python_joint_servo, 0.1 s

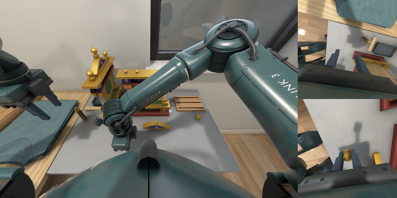R joints 106 -8 -112 109 -82 63 21, 268 87 71, 0 0 -100, 100 0 0, 23. L joints 116 82 -96 128 -74 103 -41, 317 328 231, 0 0 -100, 100 1 0, 48. Torso joints 304. Base. Head 0 46. Camera 110 0 493, 70 0 -72, 0 -100 0
right.servo_j([1.842, -0.134, -1.955, 1.894, -1.431, 1.099, 0.375])
right.gripper.move(0.023)
left.servo_j([2.018, 1.423, -1.669, 2.238, -1.297, 1.799, -0.714])
left.gripper.move(0.048)
torso.move(0.304)
base.move(0.000, 0.000, 0.000)
head.move(-0.001, 0.798)

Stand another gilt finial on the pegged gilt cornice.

right.servo_j([1.902, -0.074, -1.863, 1.844, -1.320, 1.195, 0.254])
right.gripper.move(0.013)
